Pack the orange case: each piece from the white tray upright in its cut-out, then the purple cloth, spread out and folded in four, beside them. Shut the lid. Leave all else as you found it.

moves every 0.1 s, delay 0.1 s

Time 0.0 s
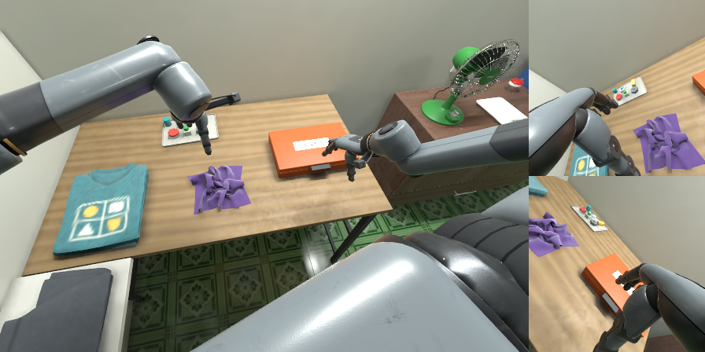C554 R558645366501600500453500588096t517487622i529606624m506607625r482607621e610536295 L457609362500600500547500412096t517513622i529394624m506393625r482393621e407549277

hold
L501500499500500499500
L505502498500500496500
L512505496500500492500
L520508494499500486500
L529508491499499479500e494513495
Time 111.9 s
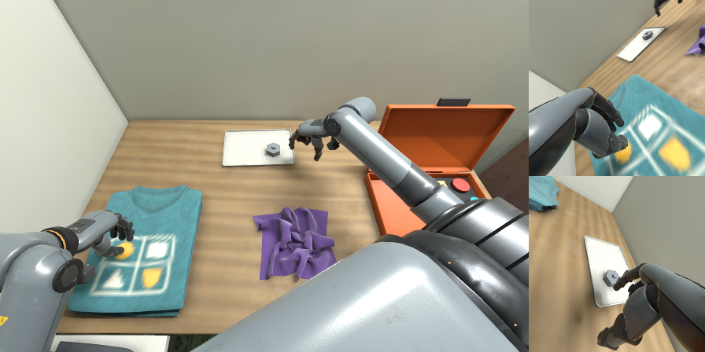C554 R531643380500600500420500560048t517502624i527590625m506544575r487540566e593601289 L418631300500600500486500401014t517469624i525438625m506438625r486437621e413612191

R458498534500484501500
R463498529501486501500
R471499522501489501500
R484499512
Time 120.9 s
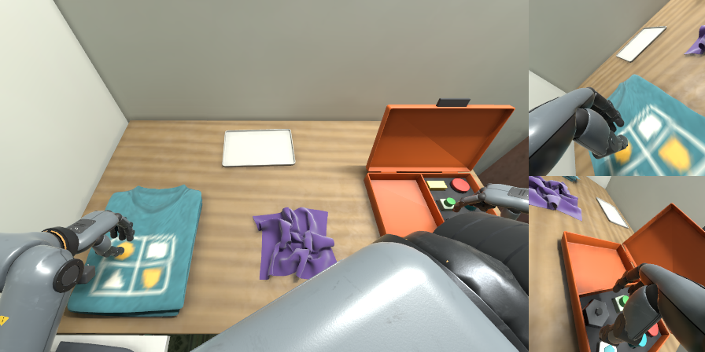C554 R640642321501600500432501573040t517508624i527585625m506544570r487540563e607585235 L418631300500600500486500401014t517469624i525438625m506438625r486437621e413612192

Rm500500502
hold
hold
hold
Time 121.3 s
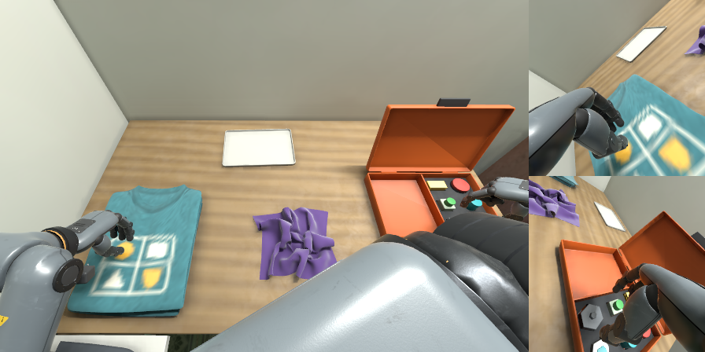C554 R640635321500600500432500573039t517509624i527584625m506544575r487540566e607585235 L418631300500600500486500401014t517469624i525438625m506438625r486437621e413612192

hold
R500498500 L500498500
R500492500e500493500 L500492500e500493500
R500484500e500484500 L500484500e500484500
R500478500e500479499 L500478500e500479500
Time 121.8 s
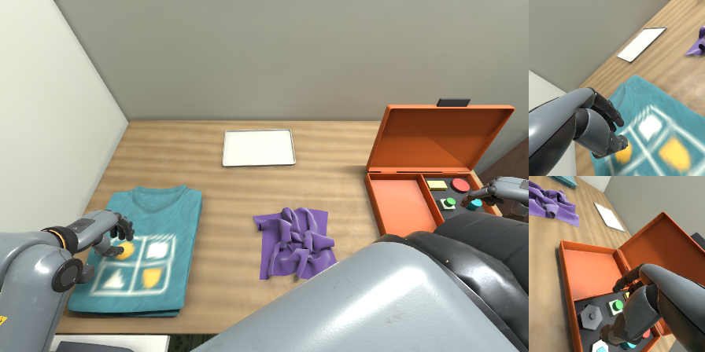C554 R640635321500600500432500573039t517509624i527584625m506544575r487540566e607584235 L418630300500600500486500401014t517469624i525438625m506438625r486437621e413612192

R500474500e500477499 L500474500e498478502
R500474500e500478499 L500475500e498479501
R500478500e500479499 L499479500e500480500
R500481500e500480500 L500481500e501480499
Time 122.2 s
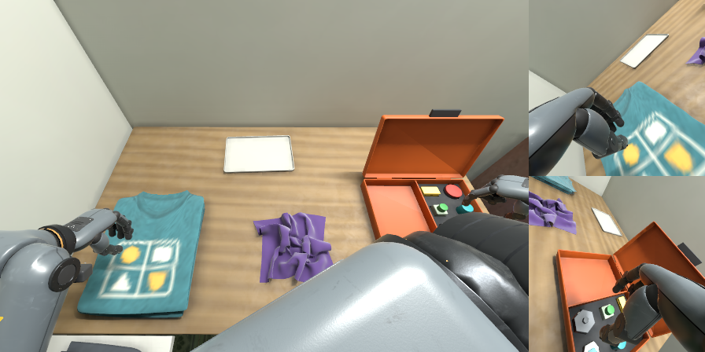C554 R640633321500600500432500573039t517509624i527584625m506544575r487540566e607584235 L418629300500600500486500401014t517469624i525438625m506438625r486437621e413612192

R500480500e500480500 L500480499e500479499
R500480500e500480500 L500480499e500480500
R500481500e500481500 L500481500e500480500
R500485500e499482500 L500485500e502481499
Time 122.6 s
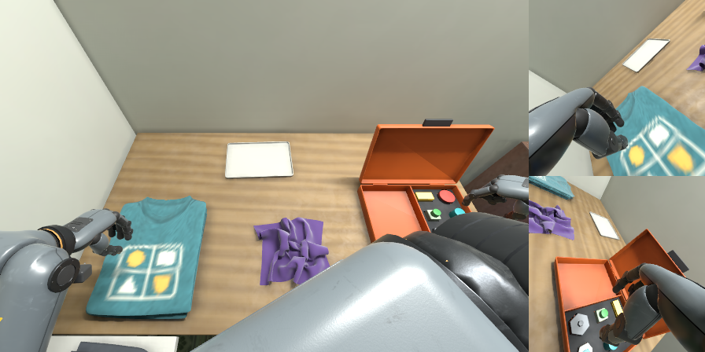C554 R640633321500600500432500573039t517509624i527584625m506544575r487540566e607584235 L418629300500600500486500401014t517469624i525438625m506438625r486437621e413612192

R500492500e499487501 L500491500e502485498
hold
hold
hold
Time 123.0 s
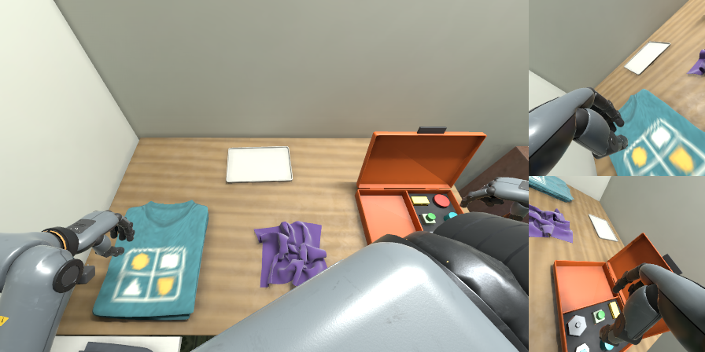C554 R640636321500600500432500573039t517509624i527584625m506544575r487540566e607585235 L418631300500600500486500401014t517469624i525438625m506438625r486437621e413612191

hold
hold
B496500495
R500499500 B484500481
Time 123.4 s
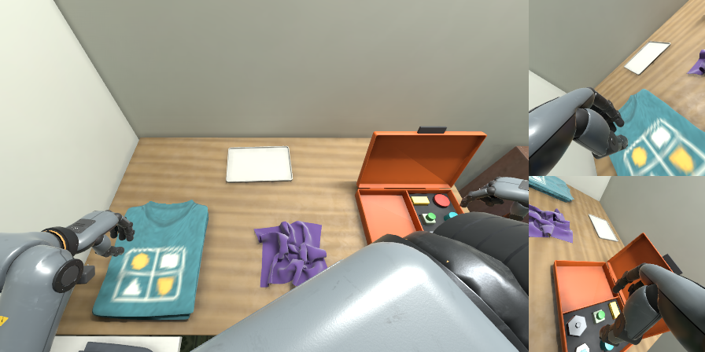C554 R640635321500600500432500573039t517509624i527584625m506544575r487540566e607585235 L418631300500600500486500401014t517469624i525438625m506438625r486437621e413612191

R501499498 L501499499 B470501462
R504499494 B457502446
R506500492 L505496495 B450503437
B448503437
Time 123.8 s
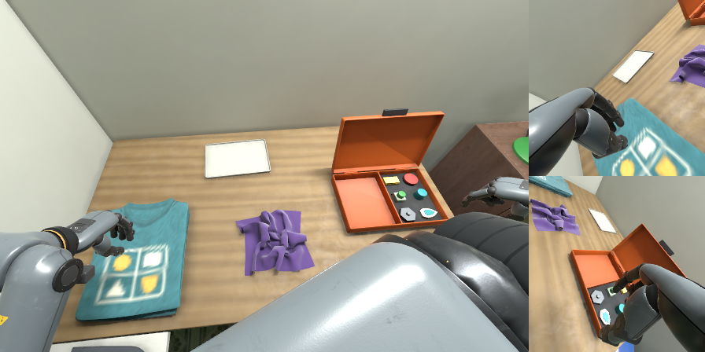C554 R641635320501600499432501573039t517509624i527584625m506544575r487540566e605584239 L419631300500600500486500401014t517469624i525438625m506438625r486437621e413612191

R499499499 B452503442
B460502453
B473501469
R496499504 L497502502 B487500488
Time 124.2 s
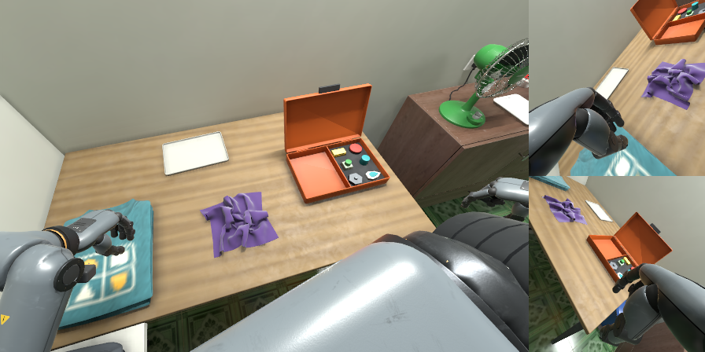C554 R640635321500600500432500573039t517509624i527584625m506544575r487540566e605585239 L418630301500600501486501401014t517469624i525438625m506438625r486437621e412612193

R497500506 L497502502
hold
hold
R500500498
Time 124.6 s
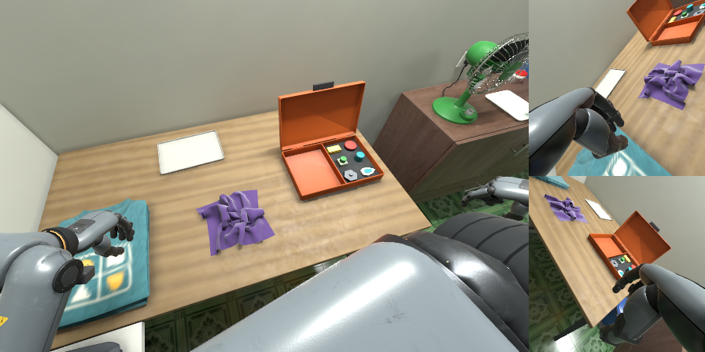C554 R640635321500600500432500573039t517509624i527584625m506544575r487540566e607585234 L418631299500600500486500401014t517469624i525438625m506438625r486437621e414612191

hold
hold
hold
hold
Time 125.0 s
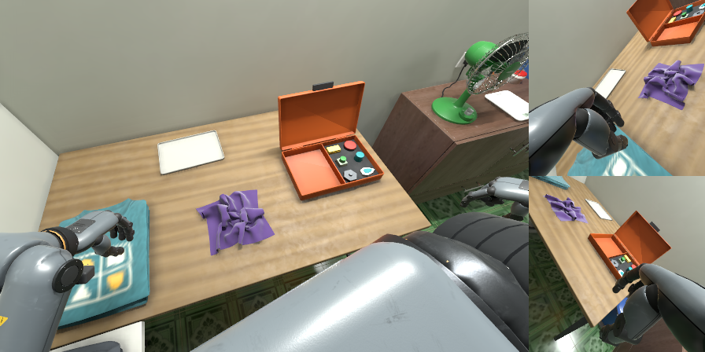C554 R640635321500600500432500573039t517509624i527584625m506544575r487540566e606585236 L418631300500600500486500401014t517469624i525438625m506438625r486437621e413612192

hold
hold
Rt500498500i500503500m500500503r500500501
Rt500492501i501510501m500504520r500499512
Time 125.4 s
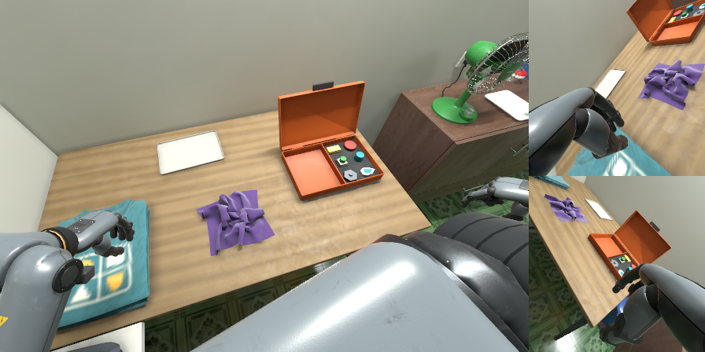C554 R640635321500600500432500573039t517509624i527584625m506544575r487540566e607585235 L418631300500600500486500401014t517469624i525438625m506438625r486437621e413612191

Rt500484500i501516500m500526541r500508536
Rt500482498i501514499m500549543r497542552
Rt500487497i501511497m500556526r496559540
Rm500531508r496553516
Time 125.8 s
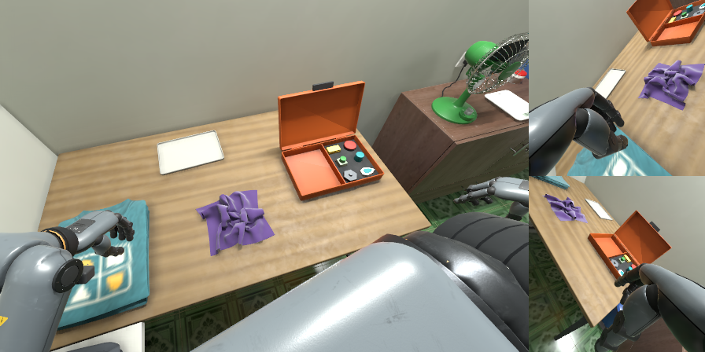C554 R640635321500600500432500573083t517491623i529602625m506579623r486563616e607585235 L418631300500600500486500401014t517469624i525438625m506438625r486437621e413612191

Rm500518500r497529500
Rr499513498
hold
hold
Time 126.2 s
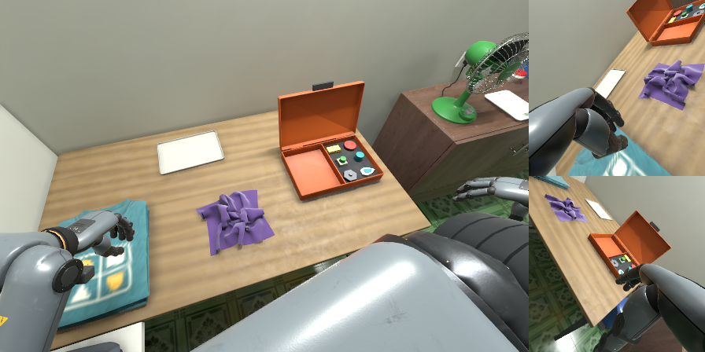C554 R640635321500600500432500573096t517487622i529606623m506606625r482605622e606585235 L418631300500600500486500401014t517469624i525438625m506438625r486437621e413612192

hold
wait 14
R488502504t500510502i499491502m500496500r500496500 L502502501
R474505509t500516502i499485502m500491500r501491500 L505505502
R462507514500499500500t500516501i498484501m500489499r501489499 L507507503500501500500
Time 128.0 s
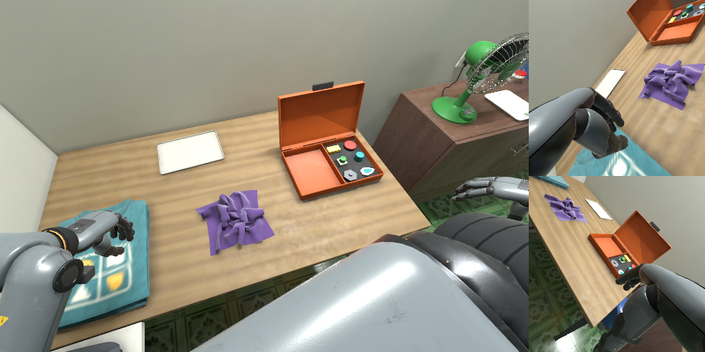C554 R640635321500600500432500573096t517487622i529606623m506607625r482607622e606585235 L418631300500600500486500401014t517469624i525438625m506438625r486437621e413612192

R455508517t500512500i499488500m500489500r501490499 L508509504
R452509517t500511500i499489500m500488500r501489500 L509510505500501500500
R451509517t500513500i499488500m500488500r501487500 L511511505
R451509518501499501500t500514500i499489500m500488500r501488500 L512512505500501500500
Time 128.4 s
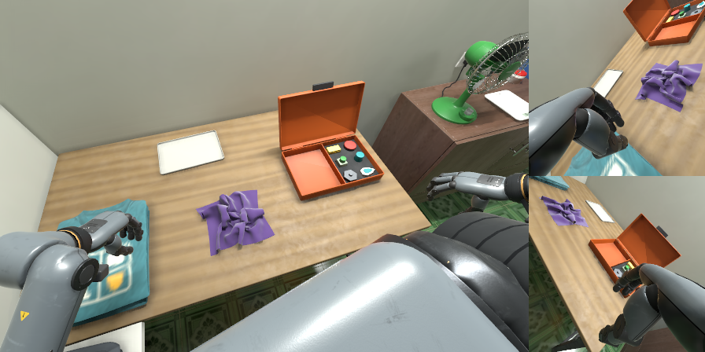C554 R620639328501600499431501573064t517508624i527585625m506591625r483591621e603589232 L422635302500600500485500401014t517469624i525438625m506438625r486437621e415613192

R451509518t500511500i499488500m500488500r501488500 L513512505
R450509517500499500500t500509500i499488500m500488500r501488500 L513513506500501500500
R450509517500499500500t500509500i499489500m500488500r501488500 L513514506
R451509518t500509500m500488500r501488500 L513513506500501500500
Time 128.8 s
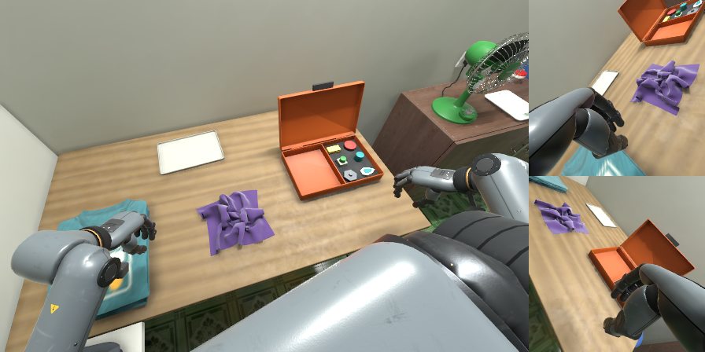C554 R601643335500600500431500572036t517521624i526571625m506578625r485577621e600593234 L427639304500600500484500401014t517469624i525438625m506438625r486437621e417615194

R451509517500499500500t500501499i500497499m500499499 L513513506500502500500
R450509517t500506498i500495498m500498499 L514513506
R451509517501499501500t500502500i500499500m500496500r500498500 L513514506501501500500
R450510517t500503500i500499500m500498500 L514514506501501500500
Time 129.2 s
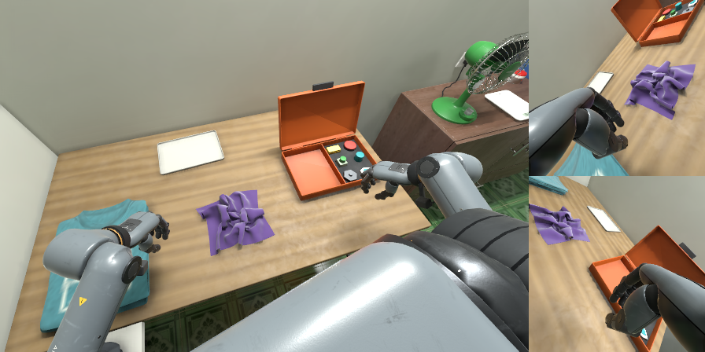C554 R578648343501600499430501572019t517529623i525562624m506568624r486564621e597599239 L433646307500600500482500402014t517469624i525438625m506438625r486437621e419616196

R450509517500499500500t501506498i500497499m500498499 L513513505500501500500
R450509517t500500501i500501500m500498500 L513513506500501500500
R451509517500499500500t500501500i500501500m500499500 L513513506500501500500
R450509517t500504499i500498500m500499500 L513513506500501500500
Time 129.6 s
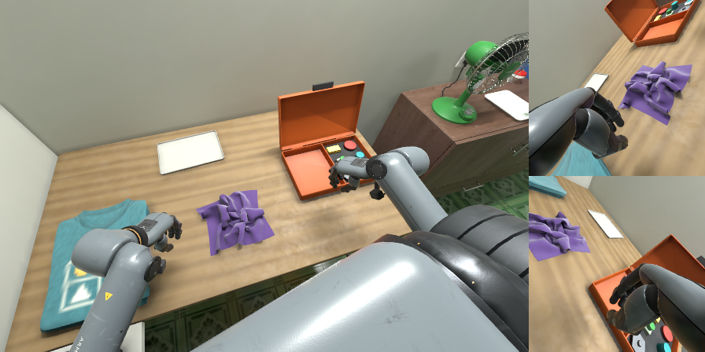C554 R559652349500600500430501571011t518534622i525559623m506565624r486563621e593606249 L438651309500600500481500402014t517469624i525438625m506438625r486437621e422618198

R450509516501499500500t500498501i500502501m500499501 L513513506500502500500
R451509516501498500500i500502501m500499501 L513514505
R450509516t499496501 L513514505
R450509516 L513513506501501500500
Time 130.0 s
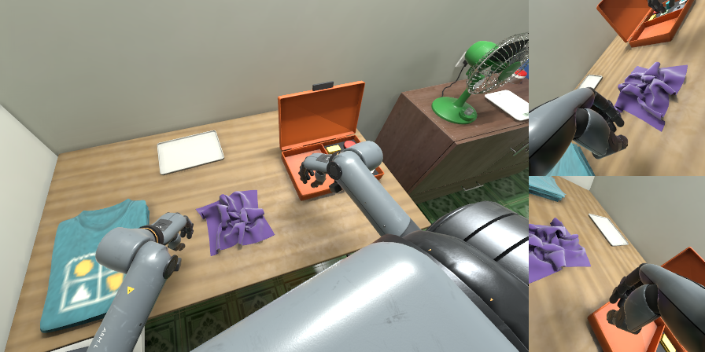C554 R538656357501600500429501570012t517534623i525561624m506563625r486563621e585613260 L444657312500600500478500402014t517469624i525438625m506438625r486437621e425619201

R450509516 L513513506
R451509516500499501500 L511513505500501500500
R450509516 L509513503
R451509516501499500500 L505512502500501500500
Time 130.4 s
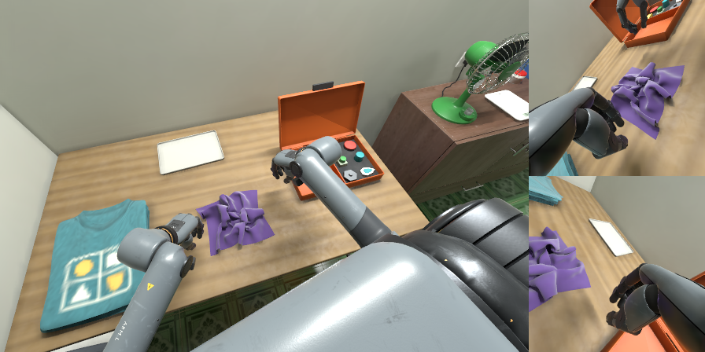C554 R514661365500600499428501570014t516531624i525562625m506562625r486563621e573619272 L450664314500600500477500403014t517469624i525438625m506438625r486437621e428621203

R454510515501499500500 L503512500
R468515510 L501511500
R483520505 L500509500
R494514501
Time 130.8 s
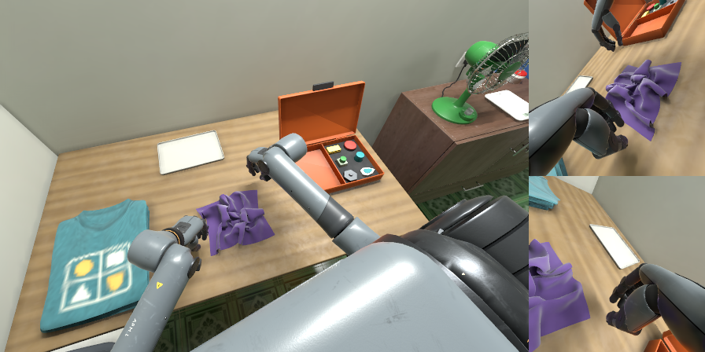C554 R496665371500600500428500569014t516531624i525562625m506562625r486563621e560620281 L452668315500600500476500403014t517469624i525438625m506438625r486437621e429621204

R500505500 L501501499
hold
hold
R500502499 L501502500
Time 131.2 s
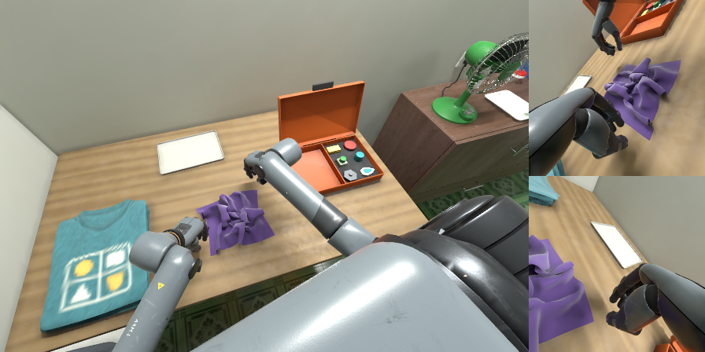C554 R494670372500600500428500569014t516531624i525562625m506562625r486563621e559621282 L451670315500600500476500403014t517469624i525438625m506438625r486437621e429621204

R499514493 L506513499
R498526487 L512526498
R497532485 L514532497
R497531485 L514531497
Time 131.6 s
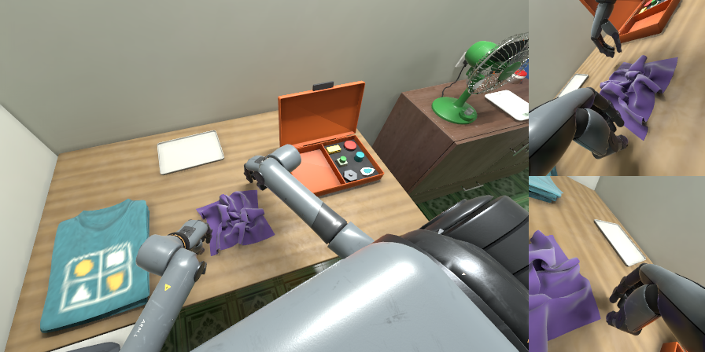C554 R493676369500600500428500569014t516531624i525562625m506562625r486563621e559621279 L454676315500600500477500403014t517469624i525438625m506438625r486437621e431622204

R499520491 L509520498
R499508497 L502508499
R499503500 Li500498501
R500503501 L499505496i500497501m500498501
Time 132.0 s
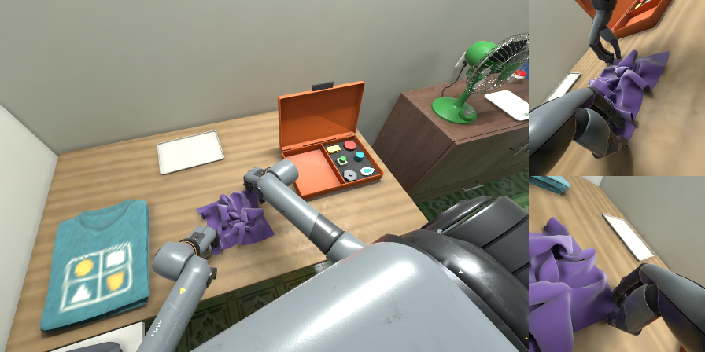C554 R492685366500600500428500569014t516531624i525562625m506562625r486563621e557622277 L458684315500600501477501403013t517469624i525440624m506439624r486437621e434622205

R505503508 L492504491
R511504515 L484504484i500497501
R514503518i500501500 L478504481m500499500
R515503519 L477504482
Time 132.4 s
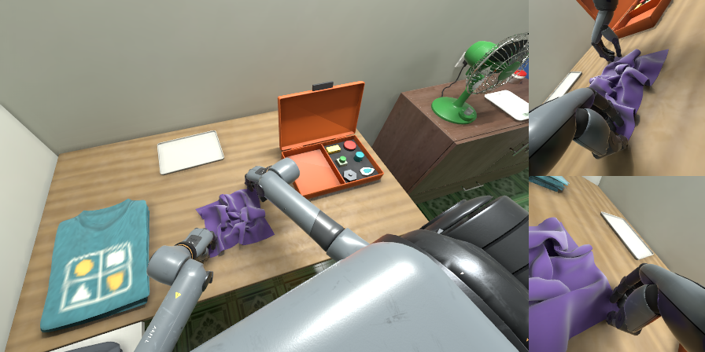C554 R494685369499600500428499569014t517532623i525562625m506562625r486563621e557622279 L455683312500600501477501403015t517469624i525437625m506437625r486437621e432622202

R515503520t500499500 L477504482
R515503519 L478504482
R515503518500500499500 L478504482
R514503517m500501500 L479503482i500501500m500501500
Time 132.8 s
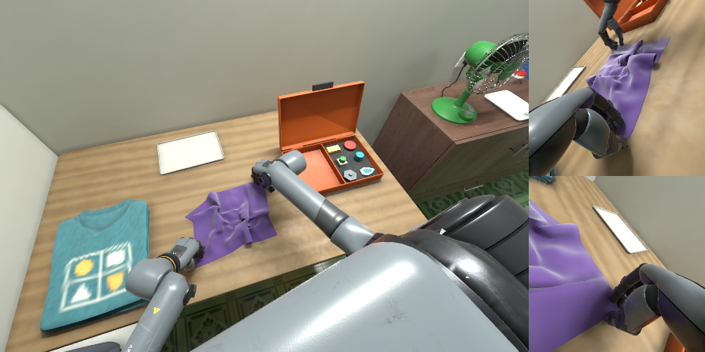C554 R500685376499600500428499569014t518532623i525562624m506562625r486563621e559620285 L446683305500600501477501403016t517469624i525436625m506437625r486437621e427619194

R510503512t499499501 L486503488
Ri500502501
Li500502500
Rt498499500 L498503499
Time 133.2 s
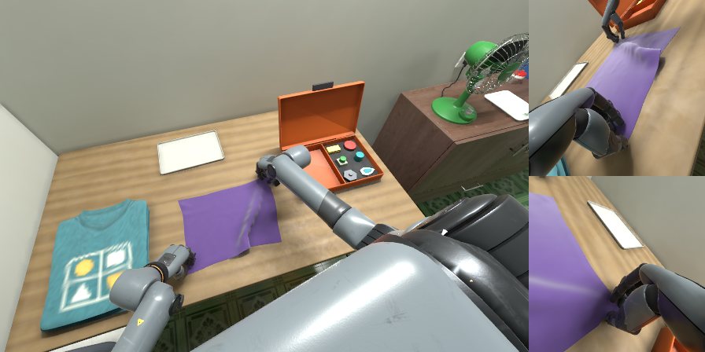C554 R503685381500600500427500569014t518532624i525562625m506563625r486563621e560618289 L441683300500600501477501403015t517469624i525437625m506437625r486437621e424617190

Ri500501500
Rt498498500
Li500501499
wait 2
L499503499
R502496500
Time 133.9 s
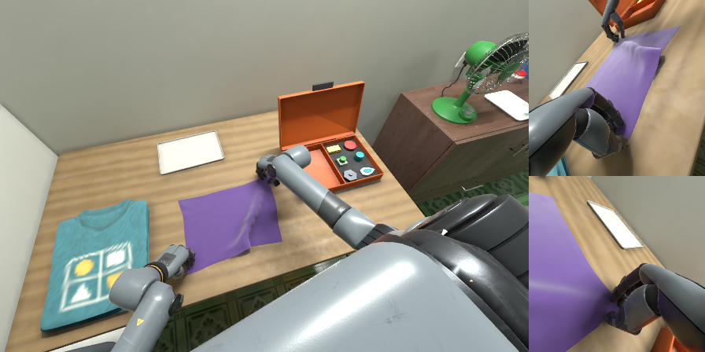C554 R503685381500600500428500569015t517531624i525562625m506563625r486563621e560618289 L441683300500600501477501403015t517469624i525438624m506438624r486437621e424617190

R502483499
R503475489m500499500
R506478470t501501500i500499500 Li500500501
R509485455 Lm500498501
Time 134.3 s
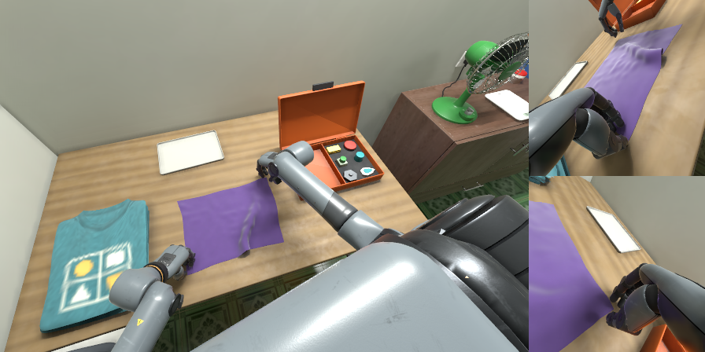C554 R504678377500600500428500569016t516530624i525563625m506562625r486563621e563618286 L441683300500600501477501403014t517469624i525439624m506439624r486437621e424617190

R511491449 Li500499501
R511495446
R511496447
R511496447 Li500499500
